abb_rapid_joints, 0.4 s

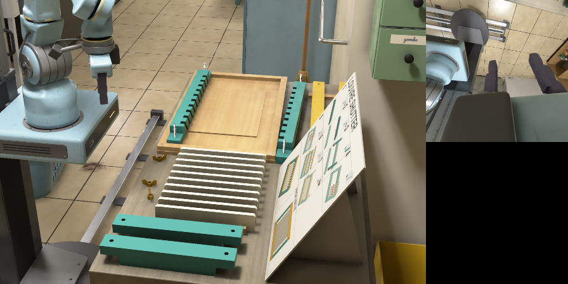R joints 36 6 -11 120 -16 63 -88, 307 -263 232, -1 0 -100, 39 -92 0, 50. Torso joints 511. Base. Camera 752 -1459 773, -14 87 -47, 99 16 0
MoveAbsJ [35.9,5.5,-11.5,120.5,-16.3,63.4,-87.9], vmax, fine, tool0;
g_MoveTo 50.0;
Set_torso [511.3];
Set_base [0.0,0.0,0.0];

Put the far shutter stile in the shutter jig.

MoveAbsJ [26.0,10.0,-3.6,121.1,-14.7,57.4,-81.8], vmax, fine, tool0;
Set_base [0.0,0.1,0.0];
